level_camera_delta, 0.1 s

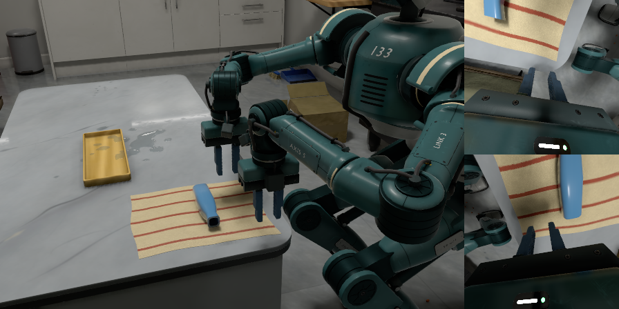R -23 519 971, 0 100 -3, -96 -1 -27, 28. L 62 520 777, 0 100 0, 97 0 26, 28. Base. Camera 589, -1 44 90, 100 2 0

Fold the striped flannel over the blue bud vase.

R527519533503500500500 L506522530500499500500 B500500500
